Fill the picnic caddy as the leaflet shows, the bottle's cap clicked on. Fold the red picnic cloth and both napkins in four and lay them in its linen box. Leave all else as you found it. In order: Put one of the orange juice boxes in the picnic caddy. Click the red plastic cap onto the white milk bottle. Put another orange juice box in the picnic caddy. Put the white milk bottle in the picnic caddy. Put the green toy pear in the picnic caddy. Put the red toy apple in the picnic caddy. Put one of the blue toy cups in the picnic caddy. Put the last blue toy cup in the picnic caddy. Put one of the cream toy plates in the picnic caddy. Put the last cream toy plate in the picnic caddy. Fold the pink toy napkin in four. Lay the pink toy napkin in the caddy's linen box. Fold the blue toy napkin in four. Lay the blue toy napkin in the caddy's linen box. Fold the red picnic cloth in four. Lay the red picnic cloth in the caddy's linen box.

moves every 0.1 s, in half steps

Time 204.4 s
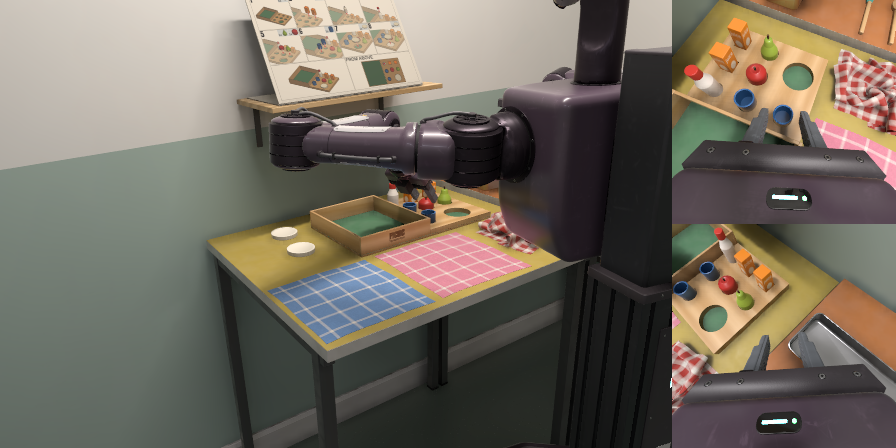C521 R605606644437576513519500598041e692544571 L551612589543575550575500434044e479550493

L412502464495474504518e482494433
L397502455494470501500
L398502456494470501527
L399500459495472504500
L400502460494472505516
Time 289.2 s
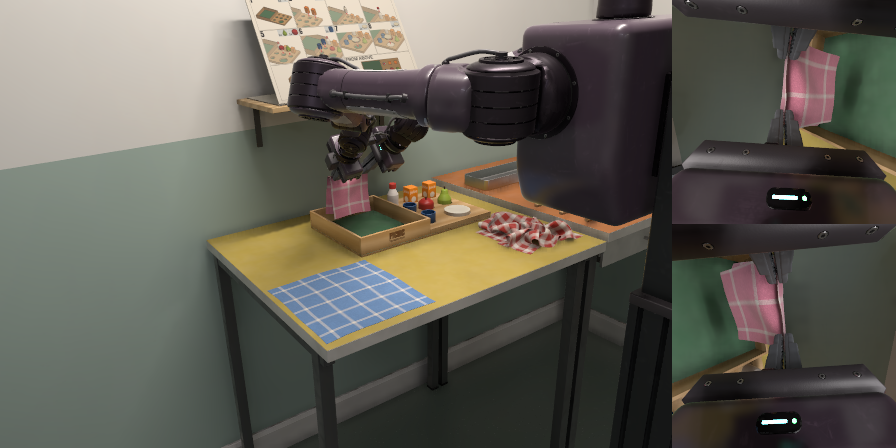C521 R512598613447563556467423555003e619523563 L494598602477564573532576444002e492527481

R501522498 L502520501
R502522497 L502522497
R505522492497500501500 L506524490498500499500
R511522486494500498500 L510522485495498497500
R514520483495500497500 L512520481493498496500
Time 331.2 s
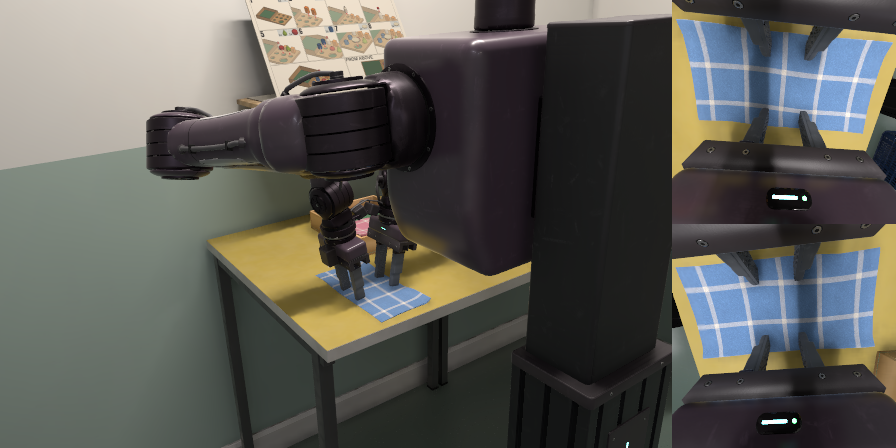C521 R518632516485598491448500585041e592528537 L500632504514599509552500415043e440539449

L501502498500500500490
hold
L499502497500500500510
hold
hold
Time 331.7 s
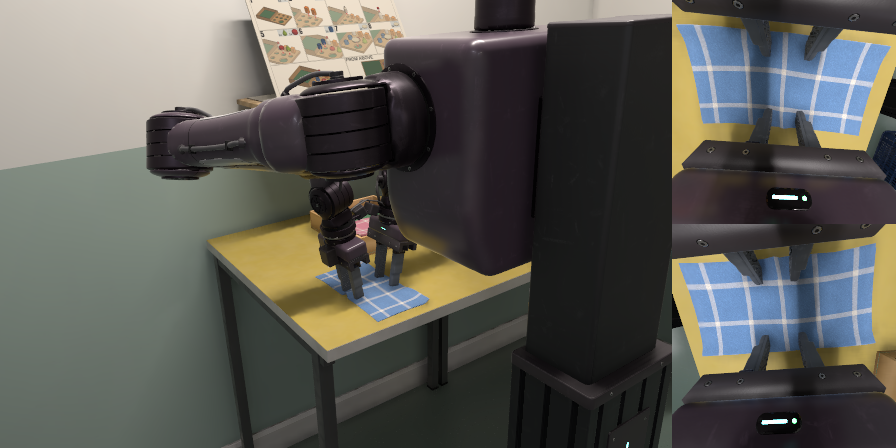C521 R518632516485598491448500585041e592528537 L500632504515598509552500415040e440540449

hold
hold
R499500497500500500495 L501502498500500500494
hold
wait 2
L499502497500500500497
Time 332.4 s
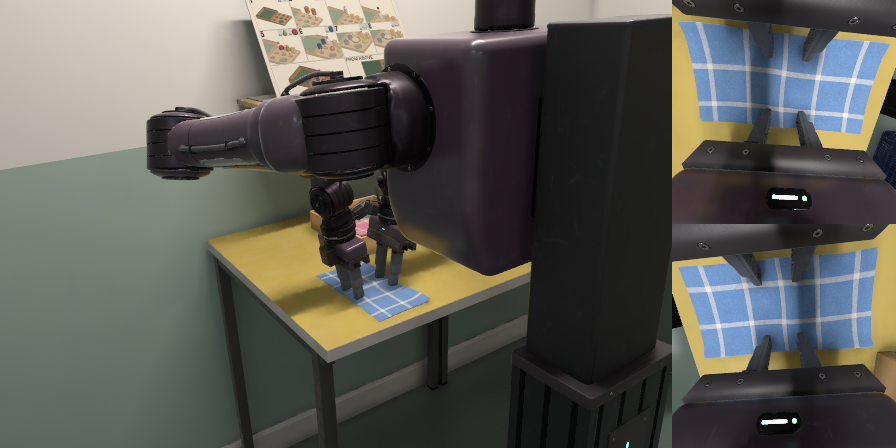C521 R518632516485598491448500585036e592528537 L500632504515598509552500415036e440540449

hold
hold
hold
R501500498500500500494 L499502497500500500496
hold
hold
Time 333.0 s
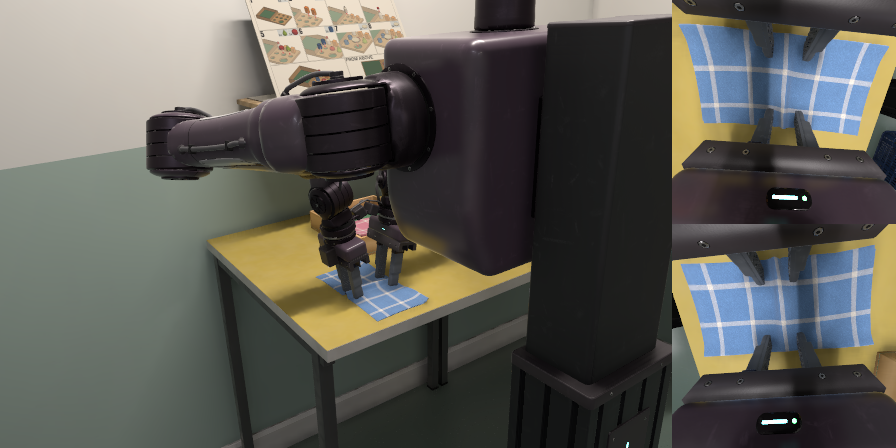C521 R518633516485598491448500585036e592528537 L500632504515598509552500415030e440540449

hold
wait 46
R501500498500500500494 L499502497500500500494
hold
R501500498500500500494
hold
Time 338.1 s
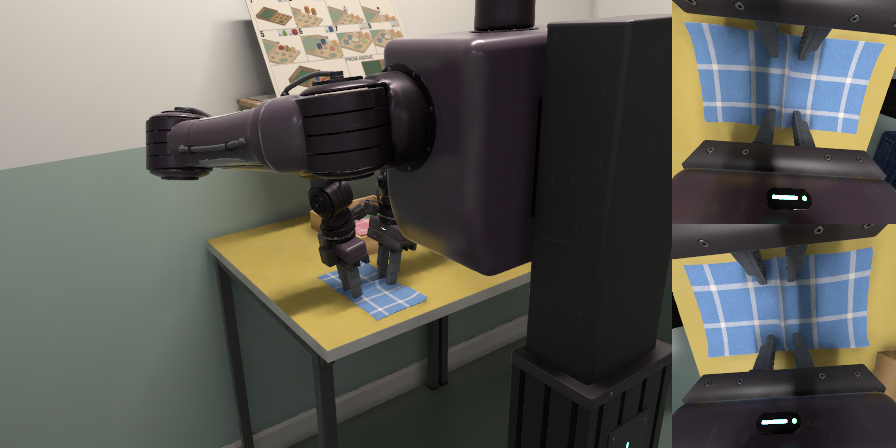C521 R518633515485598490448500585024e592528537 L500632504515598509552500415024e440540449

R501500498500500500497
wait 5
R501500498500500500503
hold
hold
hold
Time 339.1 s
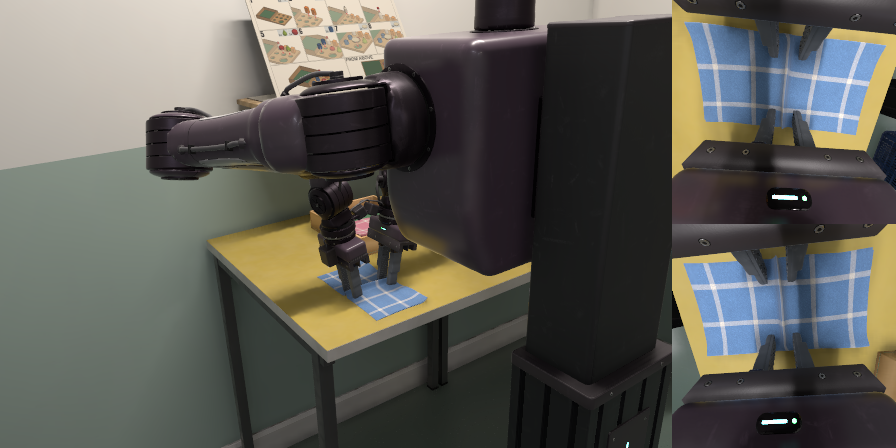C521 R518632515485598490448500585024e592528537 L500632504515598509552500415024e440540449

R500500500502500501497
hold
hold
R501500498501500498509
hold
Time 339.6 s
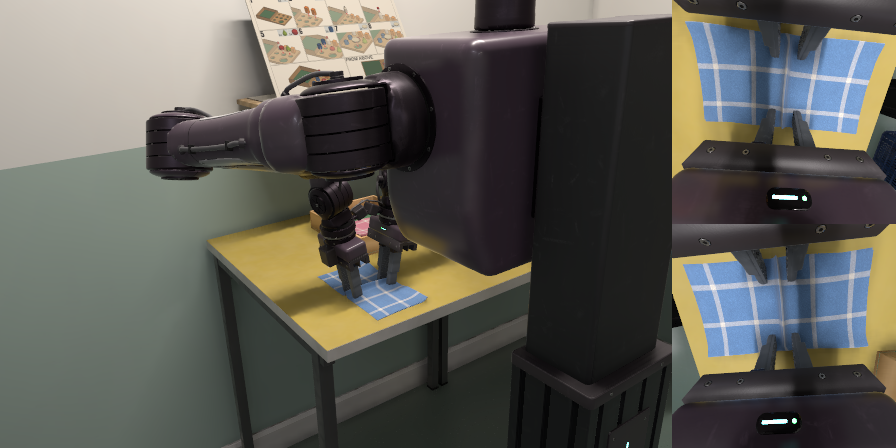C521 R518633515485599491448500585021e592528537 L500632504515598509552500415024e440540449

R499500497500500500500
hold
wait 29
R500500500500500500494 L500502496500500500494
hold
L499502497500500500494
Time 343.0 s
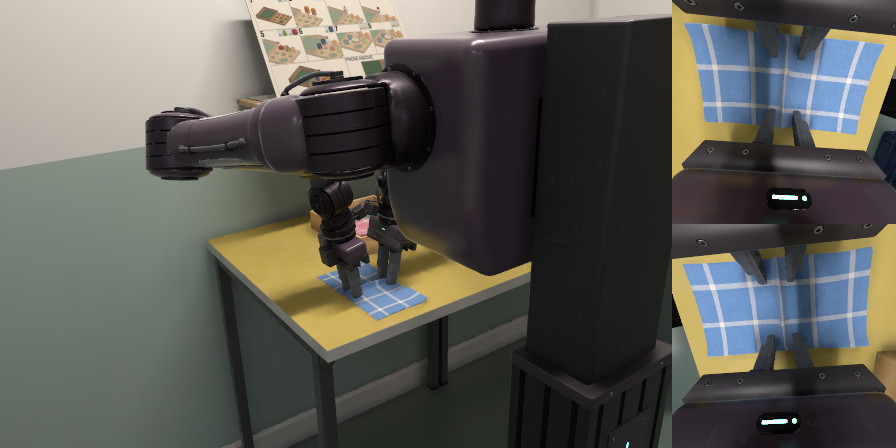C521 R518633516485598491448500585018e592528537 L500632504515598510552500415024e440540449

hold
L499502497499500502497
hold
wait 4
L501502498500500500503
hold
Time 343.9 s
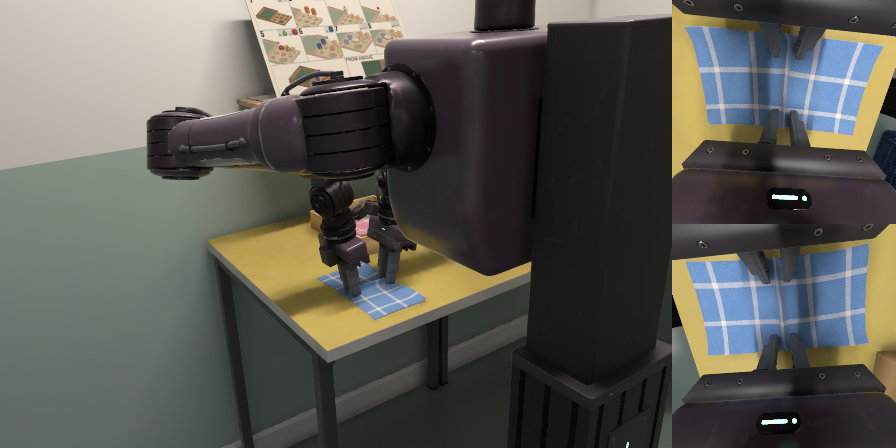C521 R518633516485598491448500585017e592528537 L500632504514599509552500415015e440540449

hold
hold
L499502497500500500497
hold
hold
L499502497500500500509
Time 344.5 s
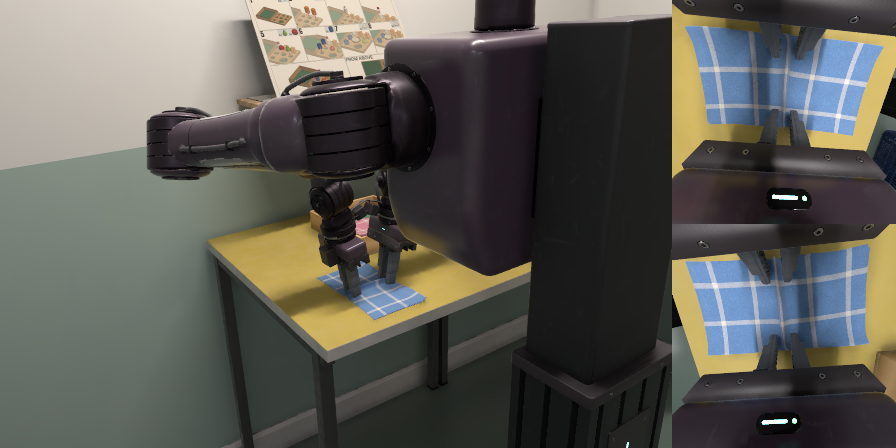C521 R518633516485598491448500585017e592528537 L500632504514599509552500415015e440540449

hold
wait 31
R501500498500500500494 L502502497500500500494
hold
L499502497
hold
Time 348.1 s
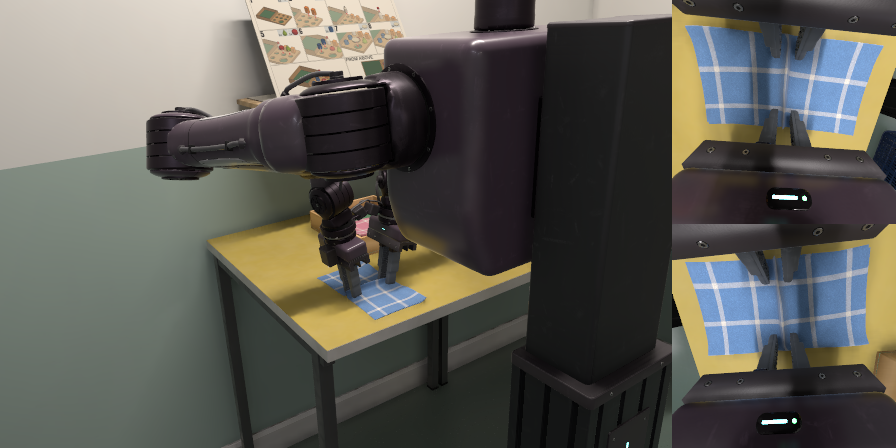C521 R518633516485598491448500585011e592528537 L500632504515598509552500415011e440540449

R501500498500500500497
hold
R501500498500500500504
hold
R499500497500500500495 L499502497500500500494
L499502497500500500494
L501502498500500500494
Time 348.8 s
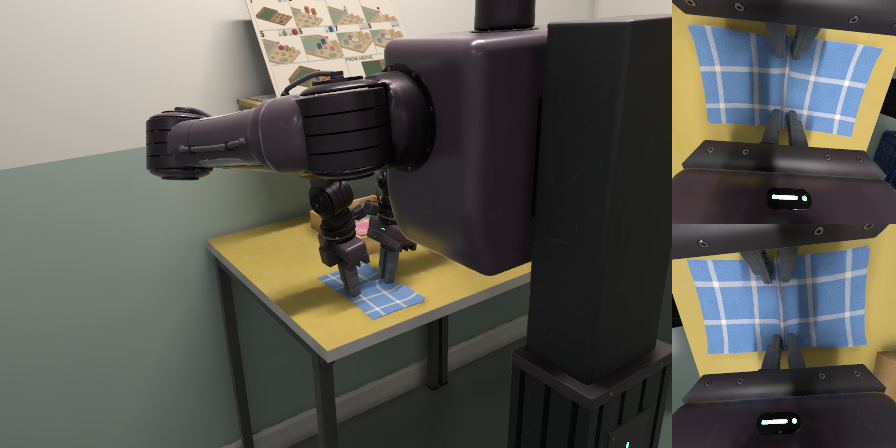C521 R518633515485598491448500585008e592528537 L500632504515598509552500415008e440540449

hold
hold
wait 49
R501494498 L502496497
R501488498 L502490497
R501486498 L501486498
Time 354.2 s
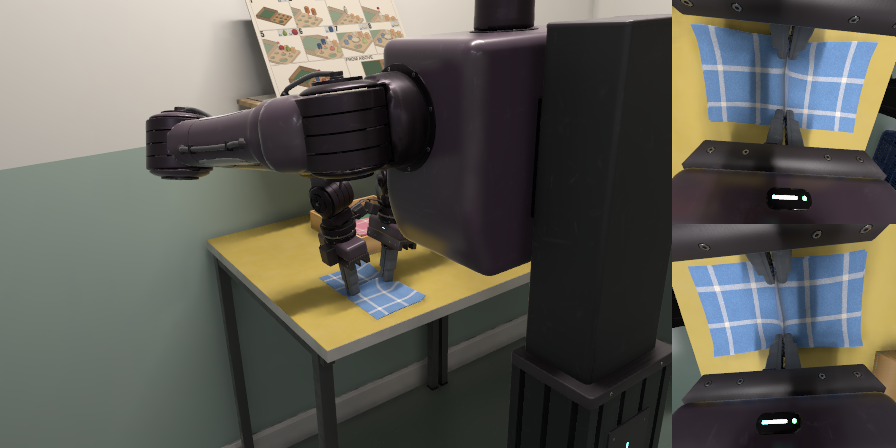C521 R518631515485598491448500585002e592527537 L500632504515598509552500415003e440539449

R501484498 L501484498
R501476498 L501476498
R501468498 L499466497
R501464498 L499464497
R501464498e501476498 L501464498
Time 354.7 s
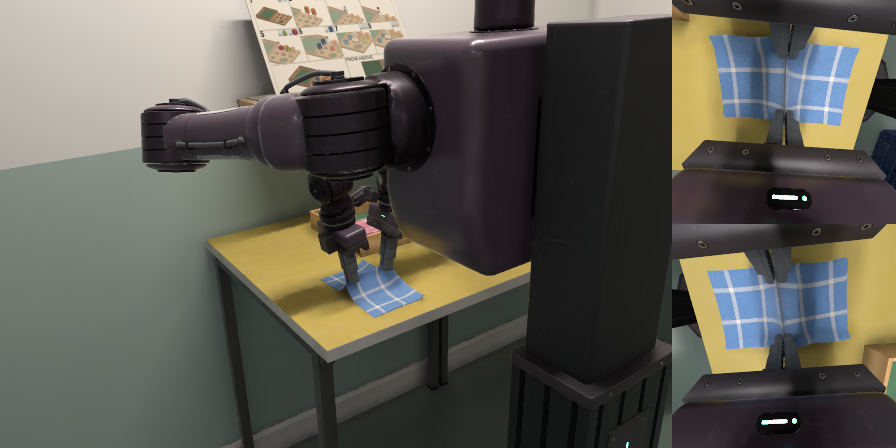C521 R518624516485598491448500585002e594524537 L501624504515598509552500415003e439536448

R501464498 L500464500
R501464498 L501464498
R501464498 L501462498
R501462498 L501462498
R501462498 L499464497e499476502
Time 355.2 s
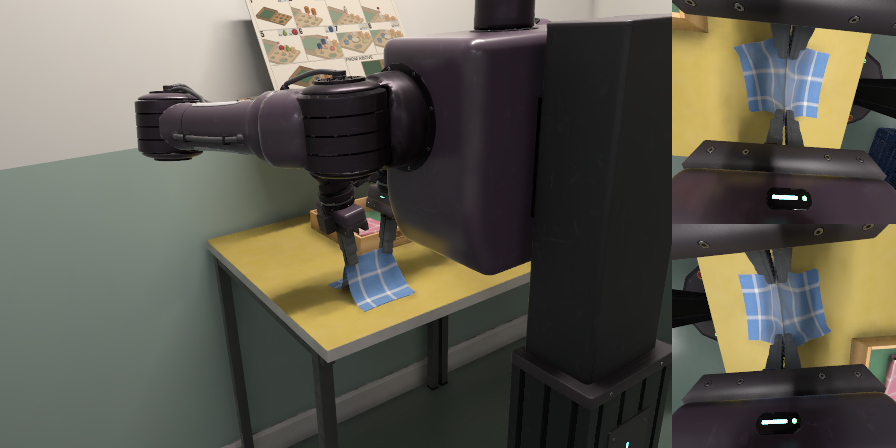C521 R518615516485598491448500585002e596518537 L500615504515598509552500415003e438531448

R501464498e502492497 L501464498e501466503
R499466502e499482497 L500466500e504458500
R498468503 L498468503e505456503
R495470504 L495470504e504456500
R495470504 L495470504
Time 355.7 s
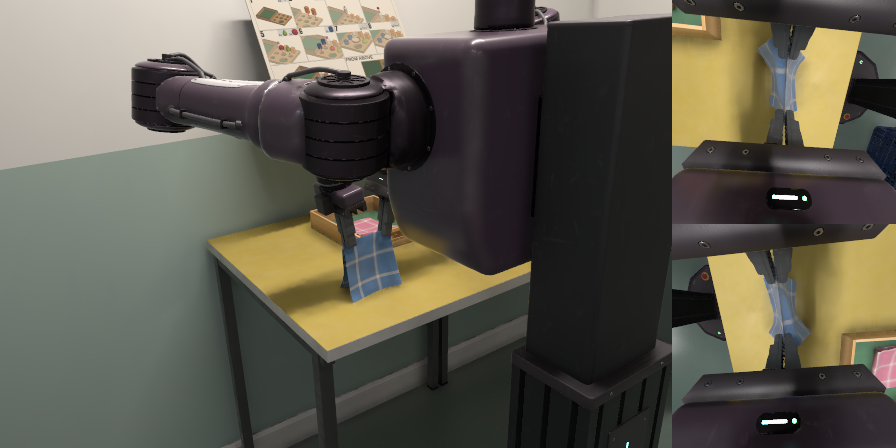C521 R518605516485598491448500585002e597513536 L500605505515598509552500415003e439520448

R497470505 L497470505
R496470507502500501500 L496470507
R491472513507500504500 L492472512507500504500
R489474521512500508500 L490474520512500508500
R489474524516500508500 L487474525515500510500
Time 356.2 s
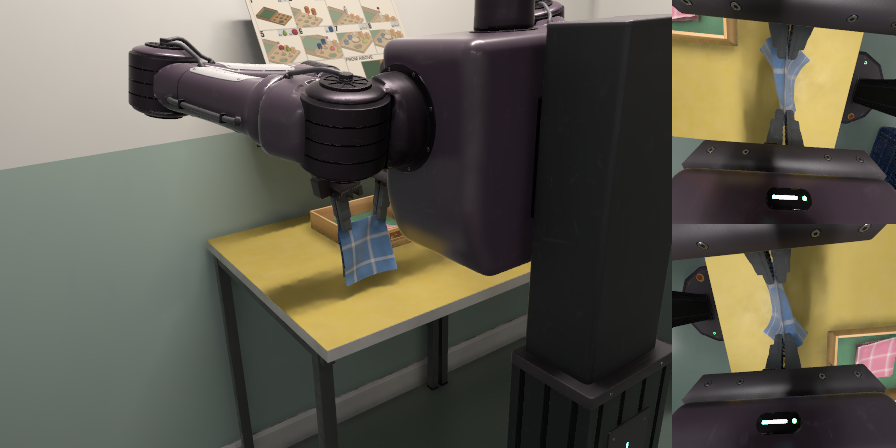C521 R516598520482598495448494585002e599510535 L498598508512598514552506415003e439516447

R489474524516500508500 L488474526515500510500
R487476525515500510500 L488474526515500510500
R488478523515500510500 L488478523515500510500
R494486513510500506500 L492486512
R498494503 L498494503503498502500
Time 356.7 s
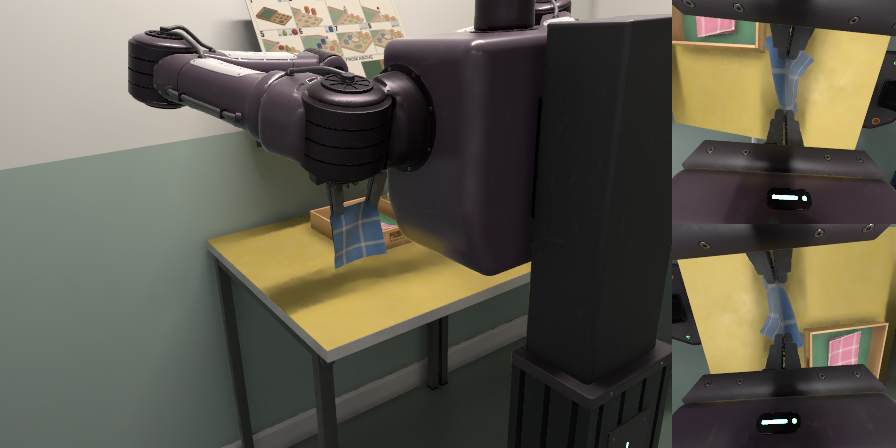C521 R513592526474596508449479583002e601507534 L495592515504597526551520416003e440512447

hold
R501498498
hold
hold
hold
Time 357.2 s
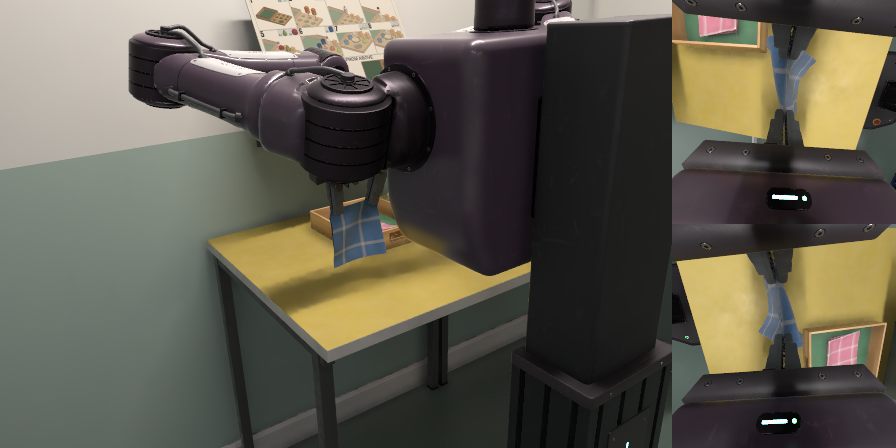C521 R513592527474596508449479583002e601507534 L495592515504596526551521417003e440512447

hold
hold
hold
hold
hold
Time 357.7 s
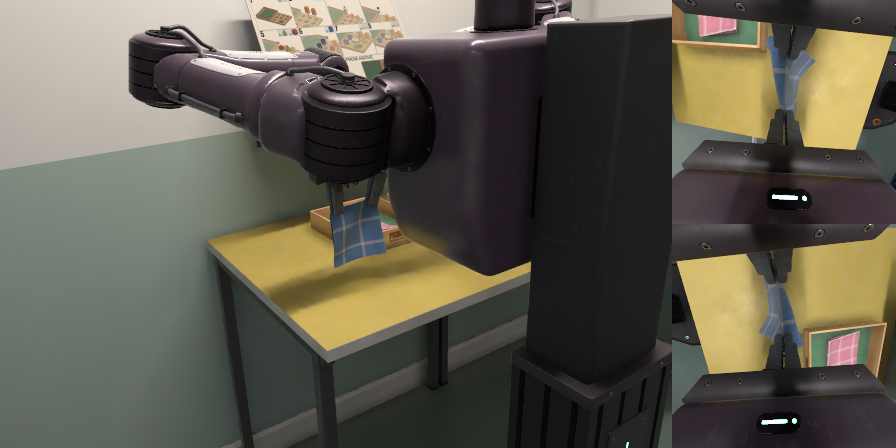C521 R513592527474596508449479583002e601507534 L495592515504596526551521417003e440512447

hold
hold
B500497500
B500489500
B501478500
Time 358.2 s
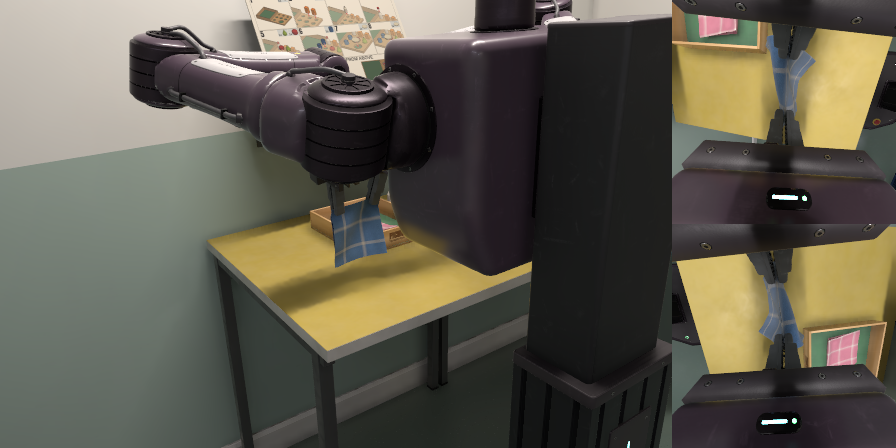C521 R513592527474596508449479583002e602507535 L495592515504596526551521417003e442512448

B501466500
B501456499
B501449499
B502445499
B502443499
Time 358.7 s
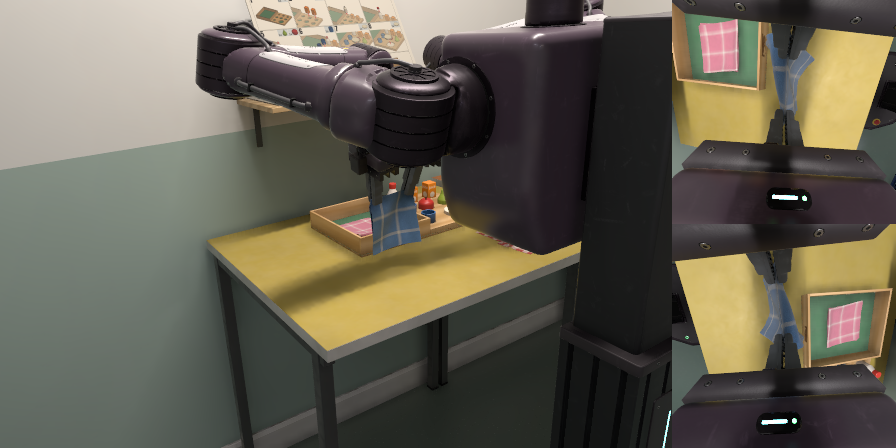C521 R533592539474596508449479584002e624507548 L515592528504596526551521417003e463512462

B501443499
B501446500
B502451500
B501458499
B501467499
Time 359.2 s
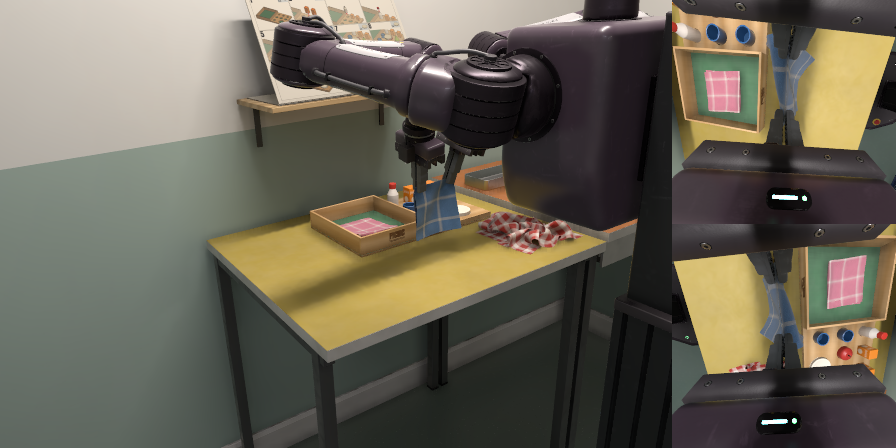C521 R560592557474596508449479584002e648507563 L542592545503596526551521416003e487512477

B501478500
B500490500
hold
hold
hold
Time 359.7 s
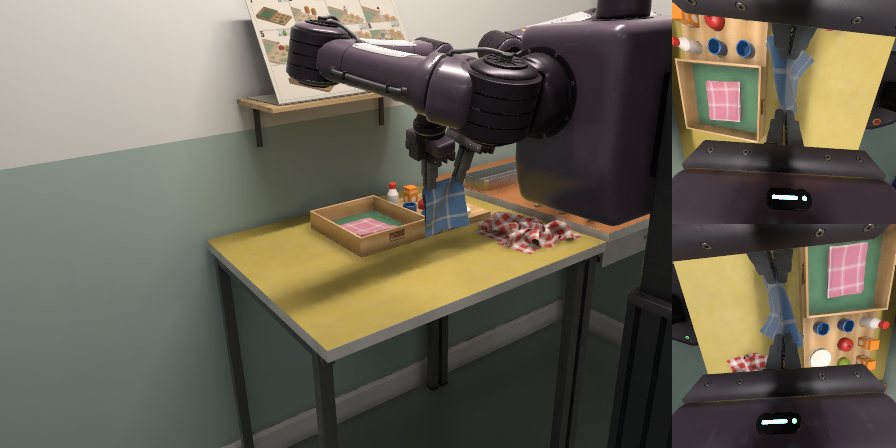C521 R565592559474596508449479584002e653507567 L547592548504596526551521416003e491512480

hold
hold
hold
hold
hold
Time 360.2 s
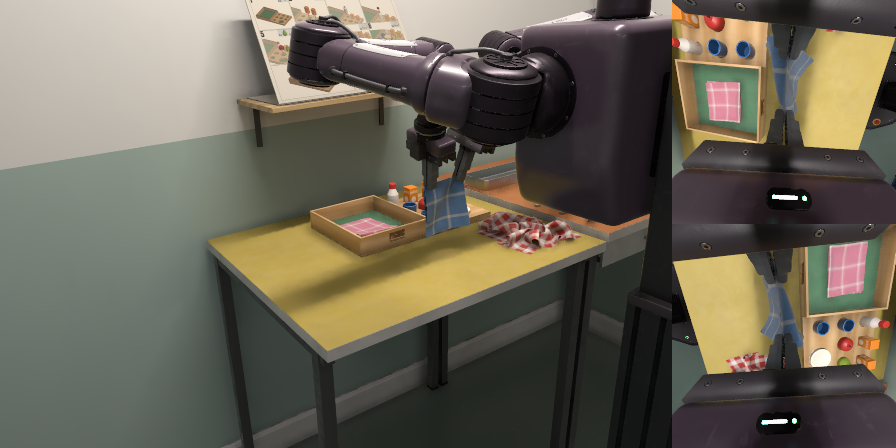C521 R565592560474596508449479584002e653507566 L547592548504596526551521416003e492512480

hold
hold
hold
R482494498505500503500 L481494500505500503500
R461490499510500504500 L461488499510502504500
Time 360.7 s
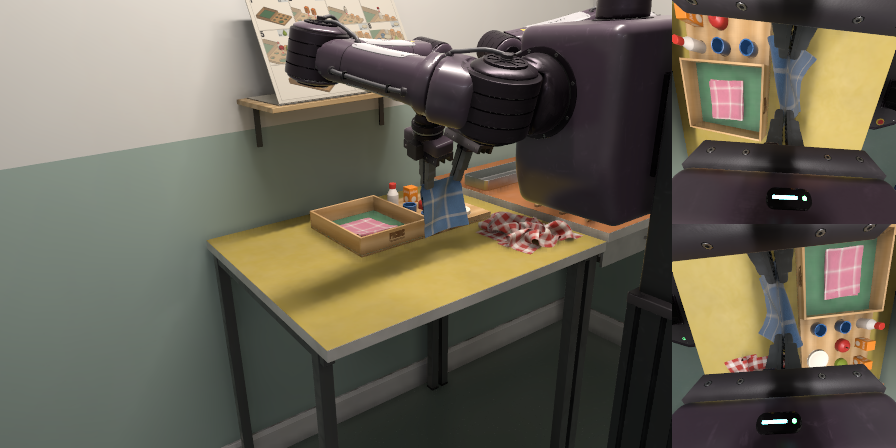C521 R563591560473596510450477583002e652507567 L545591548503596528551523417003e491512479

R450488497511500505500 L450488497511502505500
R450488497512500507500 L450488497510500506500
R454488497510502506500 L453488499510500506500
R457488501510502506500 L456488503510500506500
R456492522514500509500 L454492521512500507500
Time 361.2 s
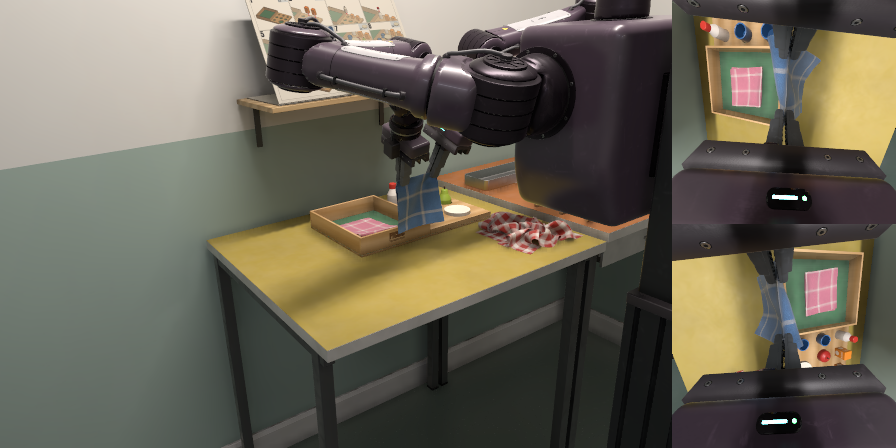C521 R550589560469593519452467581002e640506566 L532588549498593537548533419003e485512469

R454496539514500509500e472498496 L455496538514500509500
R456498548514500509500 L456500548515500510500
R456498551515500510500 L456500551515500510500e498504499
R456498548515500510500 L456498548514500509500e498506499
R459498547515500510500 L459496547515500510500e499508502
